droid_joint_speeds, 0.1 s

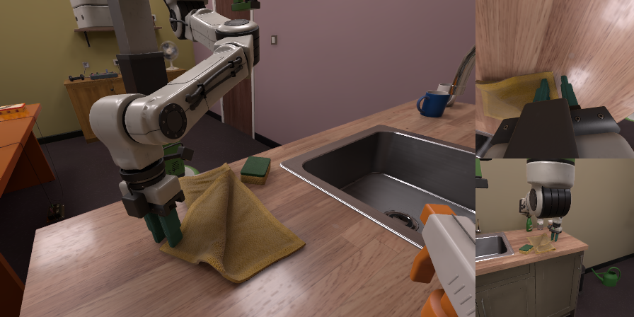R joints 14 79 99 59 -78 -77 -3, 759 -432 925, 11 4 -99, -95 -29 -12, 26. Torso joints 504. Camera 1087 -566 1251, -62 63 -46, 73 68 -5

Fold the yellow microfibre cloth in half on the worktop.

[-0.01, -0.01, 0.00, -0.02, 0.01, 0.02, 0.03, 0.82, -0.001]
